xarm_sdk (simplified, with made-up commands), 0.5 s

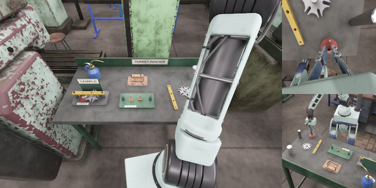R 321 -286 54, 0 0 -100, 0 -100 0, 18. Base. Camera -5 121 678, 61 -11 -78, -17 -98 0
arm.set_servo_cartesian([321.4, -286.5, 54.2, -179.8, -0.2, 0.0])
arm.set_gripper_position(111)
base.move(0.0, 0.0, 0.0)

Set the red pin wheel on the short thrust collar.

arm.set_servo_cartesian([350.6, -214.2, 116.0, -179.8, -0.3, 14.0])
arm.set_gripper_position(54)
